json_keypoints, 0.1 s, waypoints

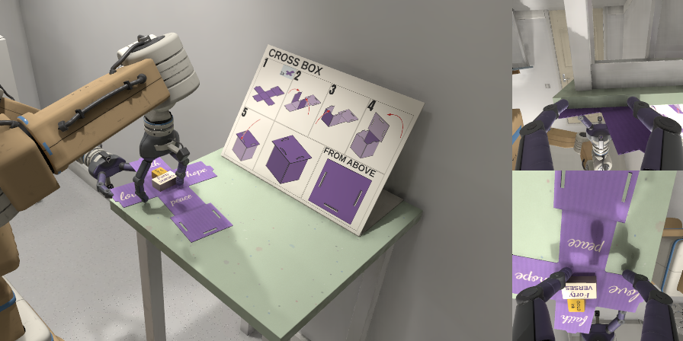R 435 -100 821, 1 0 -100, -100 4 -1, 77, tips 0 -47 146, 0 46 147. L 433 13 766, -1 -100 0, 100 -1 0, 90, tips 0 53 146, 0 -53 147. Base. Camera -85 -808 1454, 64 54 -55, 68 -73 7
{"right": {"points": [434.0, -100.7, 940.8, 483.0, -102.4, 821.0, 386.3, -98.5, 820.5], "thumb": [0.0, -47.3, 145.9], "index": [0.0, 46.1, 147.0]}, "left": {"points": [433.7, 133.1, 765.7, 488.0, 12.8, 765.7, 378.0, 13.4, 765.5], "thumb": [0.0, 53.4, 146.0], "index": [0.0, -53.2, 147.0]}, "base": [0.0, 0.0, 0.000]}

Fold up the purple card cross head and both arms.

{"right": {"points": [439.5, -105.6, 942.7, 488.2, -110.0, 822.9, 391.6, -101.3, 822.6], "thumb": [0.0, -47.5, 146.0], "index": [0.0, 45.9, 147.1]}, "left": {"points": [433.0, 133.1, 766.2, 487.9, 13.0, 765.8, 377.8, 13.2, 765.5], "index": [0.0, -52.9, 146.8]}, "base": [0.1, 0.6, 0.000]}
